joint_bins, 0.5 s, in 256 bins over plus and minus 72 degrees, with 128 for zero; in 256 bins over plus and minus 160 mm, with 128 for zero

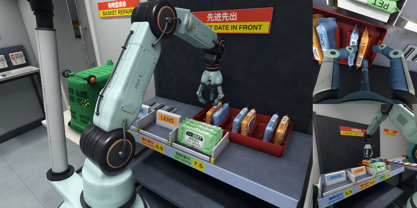R joints 4 19 87 3 62 -82, 508 -32 147, 1 3 -100, 24 97 3, 42, tips 0 -29 147, 25 15 146, -25 14 147. Torso joints 173. Base. Camera -287 -429 556, 66 62 -43, 65 -75 -8

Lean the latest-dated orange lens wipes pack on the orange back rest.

125 141 110 125 134 107 75 128 128 128 128 128 128 128 128 128 128 128 128 128
